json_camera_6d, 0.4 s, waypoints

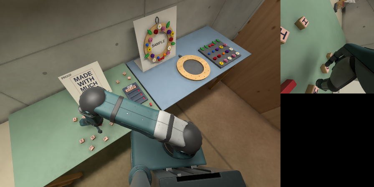R -390 208 898, -10 7 99, -98 17 -11, 24, tips 15 19 124, 15 75 125, 7 43 74. Base. Camera 945, 0 -49 -87
{"arm": {"position": [-0.390, 0.208, 0.898], "rotation": [0.175, 0.983, -0.054, -0.979, 0.169, -0.111], "gripper": 0.024, "thumb": [0.015, 0.019, 0.124], "index": [0.015, 0.075, 0.125], "middle": [0.007, 0.043, 0.074]}, "base": [0.000, 0.000, 0.000]}

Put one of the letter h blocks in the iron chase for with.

{"arm": {"position": [-0.423, 0.305, 0.846], "rotation": [0.391, 0.919, 0.053, -0.893, 0.392, -0.222], "gripper": 0.024, "thumb": [0.015, 0.020, 0.124], "index": [0.016, 0.075, 0.125], "middle": [0.007, 0.043, 0.073]}, "base": [0.000, 0.000, 0.000]}
